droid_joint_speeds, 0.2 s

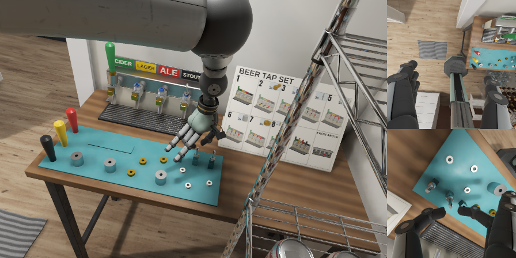R joints 77 63 -112 70 -58 7 -35, 476 -535 88, -4 3 -100, -71 71 5, 20, tips 0 -20 129, 23 98 133, 0 19 130, -23 101 131. L joints 143 19 -129 93 -71 48 -115, 536 144 543, 0 0 -100, 0 -100 0, 126, tips 0 76 145, 23 -74 147, 0 -74 147, -23 -74 147. Torso joints 898. Base. Camera -111 -552 671, 75 5 -66, 17 -98 12

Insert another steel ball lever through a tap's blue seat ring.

[0.00, -0.01, 0.00, 0.00, 0.00, 0.00, 0.01, 0.84, 0.000, 0.000, 0.000, 0.000, -0.012, 0.012, 0.000, 0.000, 0.000, 0.000, 0.000, 0.000, 0.00, 0.00, 0.00, 0.00, 0.00, 0.00, 0.00, 0.00, 0.000, 0.000, 0.000, 0.000, 0.000, 0.000, 0.000, 0.000, 0.000, 0.000, 0.000, 0.000, 0.000, 0.000, 0.000, 0.00]
